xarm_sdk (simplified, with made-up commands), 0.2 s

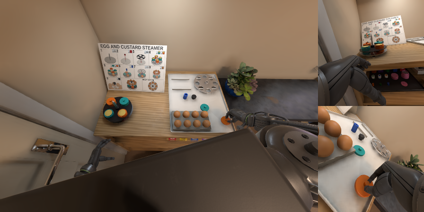R 250 -483 37, 0 0 -100, 100 -10 0, 3, tips 12 27 104, 13 48 105, 5 36 57, -8 34 51, -18 34 46. L 264 216 9, 27 -57 -78, -96 -9 -27, 81, tips 13 10 103, 18 -89 104, 3 -90 105, -11 -90 102, -24 -88 86. Base. Head -15 60. Camera 114 -19 630, 48 -13 -87, -26 -97 0
right.set_servo_cartesian([249.9, -483.3, 36.9, 180.0, 0.1, 84.3])
right.set_gripper_position(26)
right.move_thumb(12.4, 27.2, 104.4)
right.move_index(13.3, 48.3, 105.5)
right.move_middle(5.4, 36.4, 57.0)
right.move_ring(-8.3, 34.0, 50.8)
right.move_little(-18.0, 33.5, 45.6)
left.set_servo_cartesian([264.1, 215.8, 8.9, -161.0, -34.9, -95.8])
left.set_gripper_position(850)
left.move_thumb(12.6, 10.4, 103.3)
left.move_index(17.7, -89.0, 104.3)
left.move_middle(3.3, -89.5, 105.2)
left.move_ring(-10.5, -90.1, 102.1)
left.move_little(-23.7, -87.9, 85.7)
base.move(0.0, 0.0, 0.0)
head.move(-14.9, 60.0)

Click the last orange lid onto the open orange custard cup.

right.set_servo_cartesian([263.4, -463.0, 78.4, 179.9, 0.1, 88.3])
right.set_gripper_position(0)
right.move_thumb(12.8, 33.8, 102.5)
right.move_index(14.3, 42.3, 103.5)
right.move_middle(5.4, 36.3, 56.8)
right.move_ring(-8.3, 34.1, 51.1)
right.move_little(-17.7, 33.6, 45.5)
left.set_servo_cartesian([263.9, 216.1, 8.9, -161.0, -34.9, -95.8])
base.move(-0.2, 0.1, 0.0)
